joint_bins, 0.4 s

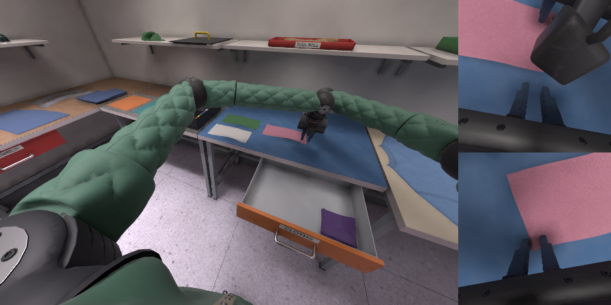R joints 88 20 -93 61 94 -81 -138, 1000 -67 774, 0 10 -100, 2 100 10, 19. L joints 92 20 -96 89 79 -80 69, 867 -61 817, 24 -1 -97, -2 -100 1, 21. Torso joints 499. Base. Camera 142 34 1266, 69 31 -66, 41 -91 0

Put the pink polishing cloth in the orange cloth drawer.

129 127 125 127 131 131 128 26 128 128 128 128 128 128 128 48 129 128 128 128
